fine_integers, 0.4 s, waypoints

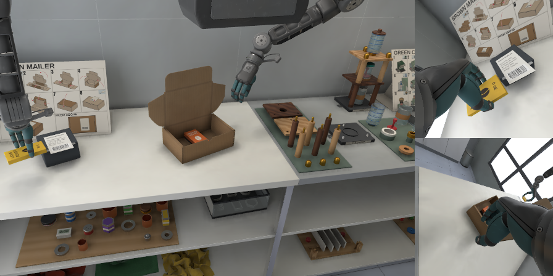R 205 -162 164, 11 7 -99, -60 80 -1, 41, tips 15 19 124, 21 75 126, 4 75 126, -12 76 122. L 141 638 126, 0 1 -100, -97 -25 0, 52, tips 15 -10 124, 21 -77 125, 4 -77 125, -13 -76 121. Base. Camera -872 456 762, 77 -33 -55, -37 -93 5
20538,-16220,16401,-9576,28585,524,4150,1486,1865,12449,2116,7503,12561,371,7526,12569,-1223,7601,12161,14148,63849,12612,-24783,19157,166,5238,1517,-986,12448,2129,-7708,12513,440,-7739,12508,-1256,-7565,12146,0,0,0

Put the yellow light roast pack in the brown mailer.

20556,-16214,16412,-9576,28581,519,4162,1499,1840,12450,2113,7509,12559,374,7532,12565,-1298,7602,12158,12962,52105,12793,-15846,27090,117,3751,1527,-2180,12362,2108,-6978,12426,445,-7433,12440,-1231,-7373,12167,1,18,1
